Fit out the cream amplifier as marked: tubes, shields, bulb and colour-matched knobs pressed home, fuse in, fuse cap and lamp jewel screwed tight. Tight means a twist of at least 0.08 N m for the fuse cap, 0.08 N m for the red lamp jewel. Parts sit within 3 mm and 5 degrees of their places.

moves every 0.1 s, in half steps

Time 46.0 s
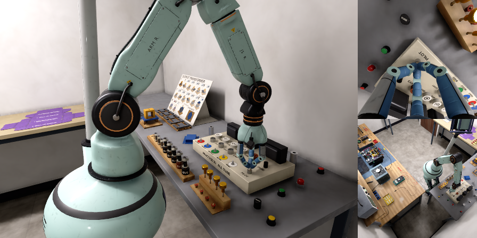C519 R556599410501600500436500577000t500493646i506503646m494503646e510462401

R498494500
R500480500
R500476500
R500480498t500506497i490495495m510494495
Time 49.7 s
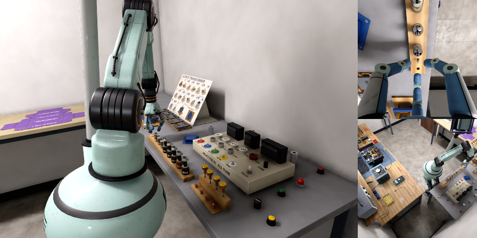C519 R459605510500600500400500508032t500476646i521512646m479512647e466474454

R495528505
R500512500
hold
hold
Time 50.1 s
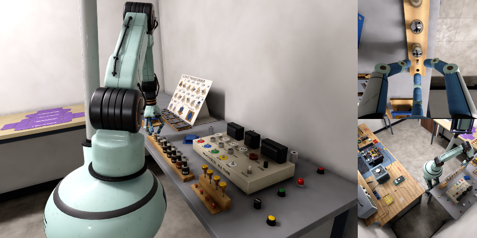C519 R459607510500600500400500509032t500476646i521512646m479512647e466476456

R500512500t500504500i496498500m505497500
R500524500500498500500
R500526500t500504500i496498500m505497500
R500520500t500504500i496498500m505497500
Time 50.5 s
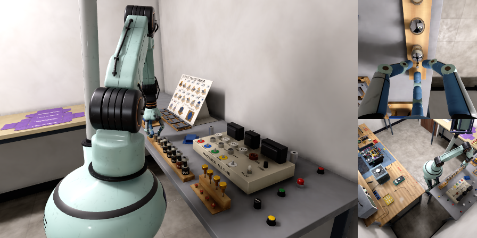C519 R459612510500600500400500508023t500481646i517510647m484509647e466478458

R500512500t500504500i496498500m505497500
Rt500504500i496498500m505497499
Rt500504500i496497500m505497499
Rt500504500i496497500m505497500
